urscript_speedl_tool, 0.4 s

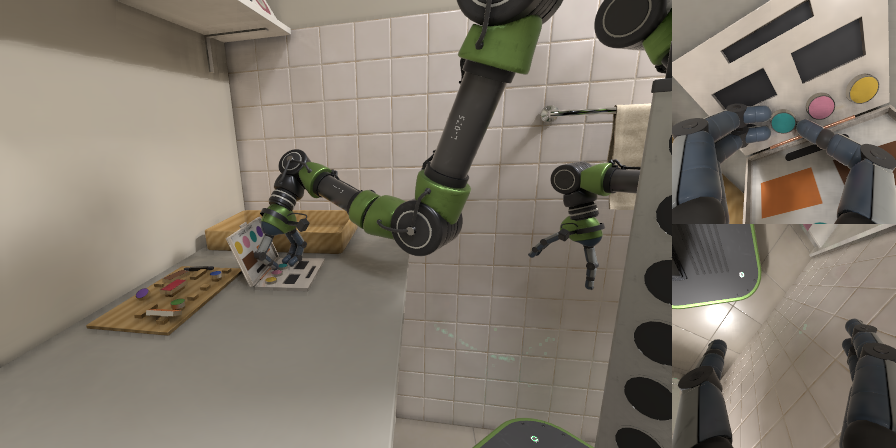R 568 392 889, -17 95 26, -53 -31 79, 126, tips 0 -75 146, 12 74 147, -12 74 147. L -145 322 806, -2 100 -2, -65 -3 -76, 25, tips 0 21 129, 12 -21 131, -12 -20 131. Base. Camera 1130, -1 26 96, 100 5 0

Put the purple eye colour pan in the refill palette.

speedl(in_tool([0.000, 0.000, 0.000, 0.00, 0.00, 0.00]), a=5) # right
rq_move(0) # right
set_thumb([0.000, 0.000, 0.000]) # right
set_index([0.000, 0.000, 0.000]) # right
set_middle([0.000, 0.000, 0.000]) # right
speedl(in_tool([0.022, 0.047, -0.074, 0.03, 0.02, 0.03]), a=5) # left
rq_move(198) # left
set_thumb([0.000, 0.006, 0.000]) # left
set_index([0.000, -0.006, -0.002]) # left
set_middle([0.000, -0.006, -0.002]) # left
set_base([0.000, 0.000, 0.000])
